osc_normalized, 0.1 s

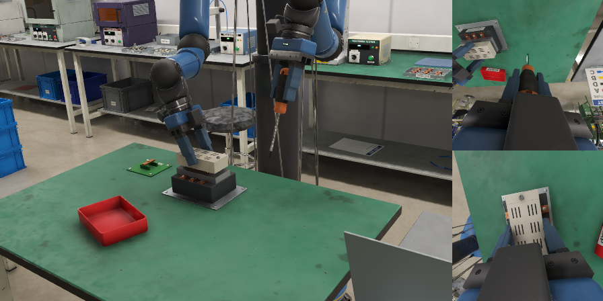R 572 -90 100, 15 38 -91, 93 -37 0, 56. L 604 127 272, 32 -19 -93, 63 77 6, 31. Base. Camera 1668 281 560, -90 -25 -36, -25 97 -5

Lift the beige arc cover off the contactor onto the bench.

[-0.002, -0.016, 0.091, 0.000, 0.000, 0.000, 0.07, 0.000, 0.000, 0.000, 0.000, 0.000, 0.000, 0.99, 0.000, 0.000, 0.000]
